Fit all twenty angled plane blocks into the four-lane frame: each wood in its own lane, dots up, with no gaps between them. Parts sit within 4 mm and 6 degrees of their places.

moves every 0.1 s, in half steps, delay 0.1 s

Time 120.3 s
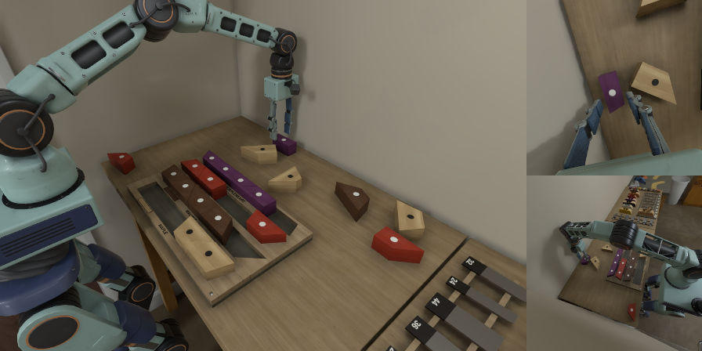C535 R510616480499600501425500434054e437522437

hold
R502510501
R503522499
R503530499501500503500
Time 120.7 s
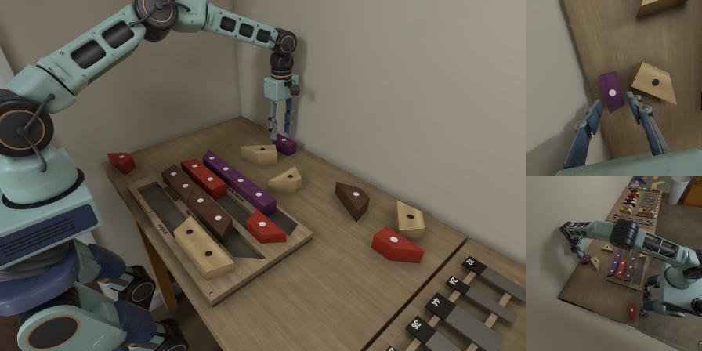C535 R510617480499600502425500434054e437522438

R502528501501500503476
R500518500
hold
hold
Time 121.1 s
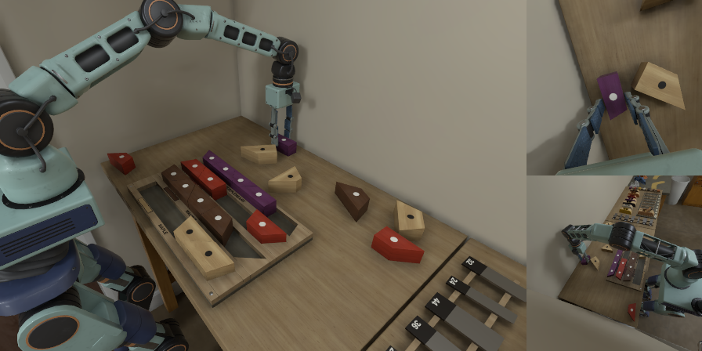C535 R511622480498600502425499434042e439525438

hold
hold
R500498500
R500486500
